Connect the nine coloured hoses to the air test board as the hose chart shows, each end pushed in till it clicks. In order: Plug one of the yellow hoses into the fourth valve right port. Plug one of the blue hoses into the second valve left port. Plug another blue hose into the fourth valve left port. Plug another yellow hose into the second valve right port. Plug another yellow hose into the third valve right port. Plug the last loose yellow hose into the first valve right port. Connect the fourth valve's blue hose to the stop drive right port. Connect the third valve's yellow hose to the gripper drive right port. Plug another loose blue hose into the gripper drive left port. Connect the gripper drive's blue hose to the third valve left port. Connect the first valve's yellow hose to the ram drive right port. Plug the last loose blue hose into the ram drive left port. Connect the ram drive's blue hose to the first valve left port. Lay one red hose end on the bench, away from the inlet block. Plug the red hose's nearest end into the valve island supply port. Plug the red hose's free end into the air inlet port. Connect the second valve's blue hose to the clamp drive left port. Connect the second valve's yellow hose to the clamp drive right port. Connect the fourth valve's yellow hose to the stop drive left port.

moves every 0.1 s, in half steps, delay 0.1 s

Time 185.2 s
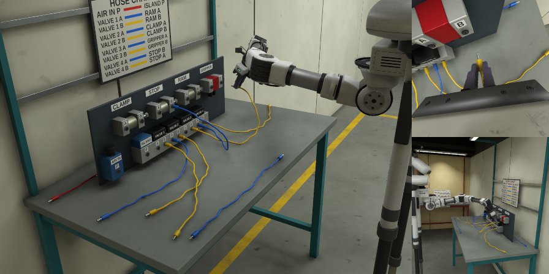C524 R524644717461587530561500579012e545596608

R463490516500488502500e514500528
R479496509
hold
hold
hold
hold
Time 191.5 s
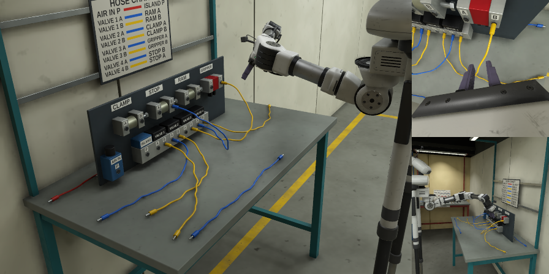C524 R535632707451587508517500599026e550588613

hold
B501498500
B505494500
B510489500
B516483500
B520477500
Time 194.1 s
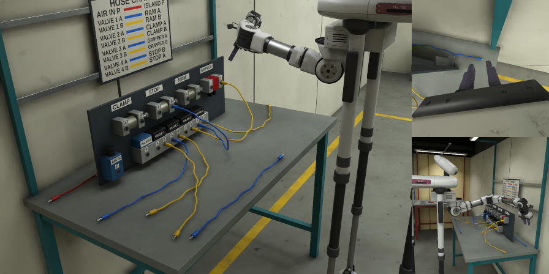C524 R525632792451587508517501599026e540588698

hold
hold
R497516497500492500528
R493534496500482498500
R487552495501474496500
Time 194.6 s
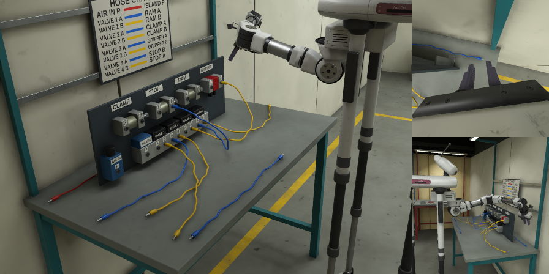C524 R524634792450587506513500599026e540590699

R483564492501468496500
R484570490501464496500e505536522
R486570490499462496500e509536523
R486568490500462498500e510538527
R485568492500464498500e511536523
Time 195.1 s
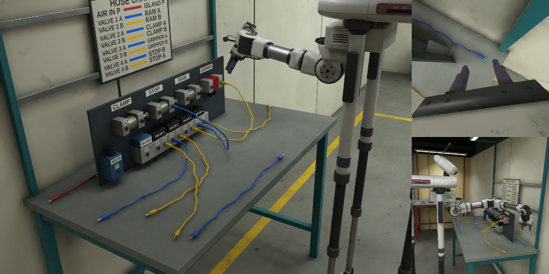C524 R520651790454589491482500598054e541599705

R486570490501464496500
R488570491501464496500
R488570491502464499500
R489568493502464499500
R489566493502466499500
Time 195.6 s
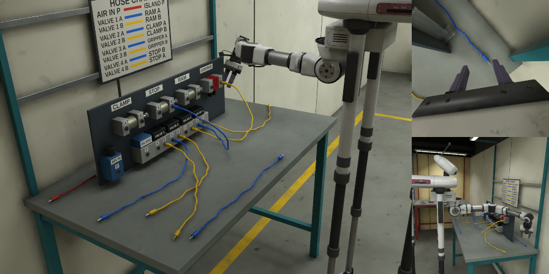C524 R517670788462590478450500587054e545611711

R489560493500468498500
R491548496500474498500
R494534499502482499500
R496516499e503506505
R500506498500498500500e501496502
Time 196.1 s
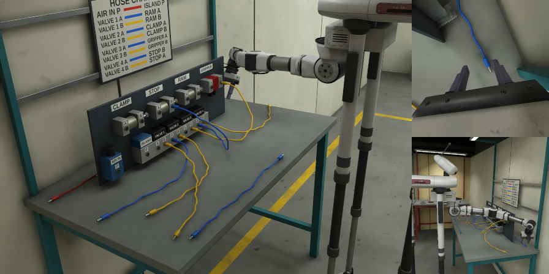C524 R514683786470591471431500573054e549618715

R500500500
hold
hold
hold
hold
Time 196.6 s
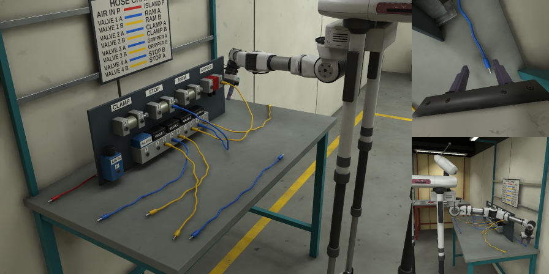C524 R514683786470591471431500573054e549618715

R500508500500500500510
R500518500
R502526500
R500528500
R500524498
R500518498
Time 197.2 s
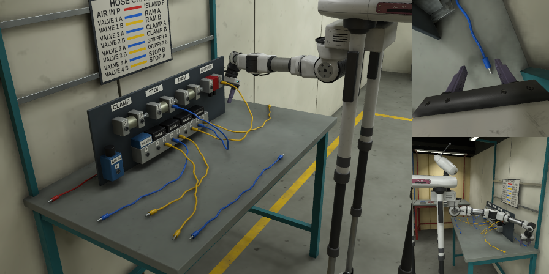C524 R514688786470591471431500572064e550621716

R500510500
hold
R500502502500500500460
R500502502500500500460
R500502500500500500460
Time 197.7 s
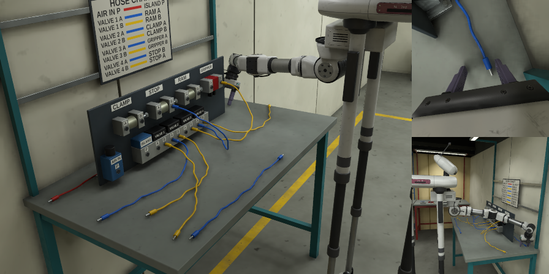C524 R514690786469591471431500572063e550622716

hold
R500502500500500500460
R500502500500500500463
hold
hold
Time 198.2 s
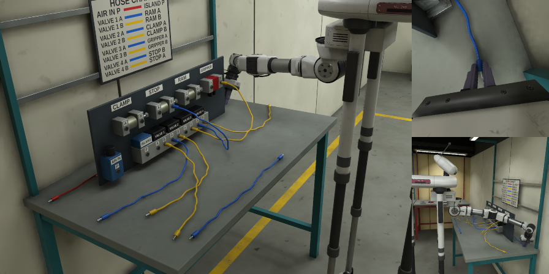C524 R515690786469591471431500572012e550622716

hold
hold
R511490496502506499500
R527476492503512497500
R544454488505518495500e457468455
R559440485506524493500e458460453
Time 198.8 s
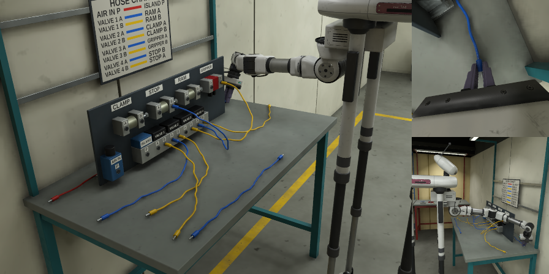C524 R520685785469592476437499578012e545618710

R570432484504530491500e462460452
R576430481504532491500e467460455
R579430480504532491500
R580428482503532488500
R580430482503532488500
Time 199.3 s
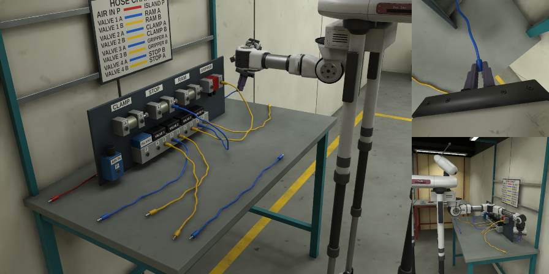C524 R539667780471595489462499592012e536608698

R580432482503532488500e491466479
R581430480501532488500e494462482
R582430482501532488500e499444485
R580430482500532490500e504446493
R581430480500530490500e505454495
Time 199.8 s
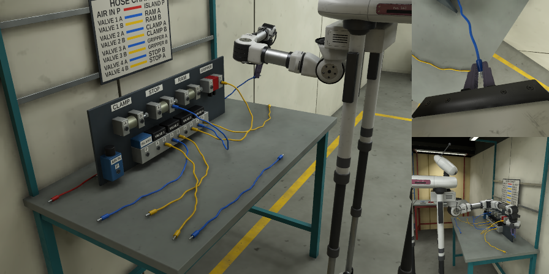C524 R561649775478598498490499600012e535597694

R581430480499530487500e506466499
R580430482499532487500e513446499
R582430482496532489500e516444502
R583430480498532489500e517460508
R580434482496530489500e515476514
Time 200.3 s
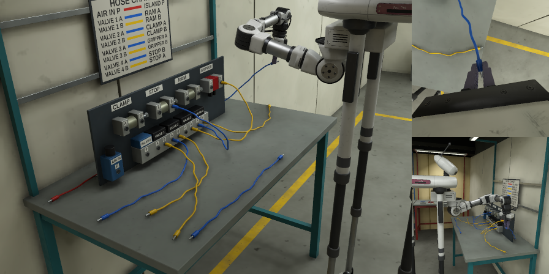C524 R582631770488599503519500598012e538585694

R574438483496530489500
R565446485496526491500
R555454486497520493500
R542466489497516495500
R528476494499512496500
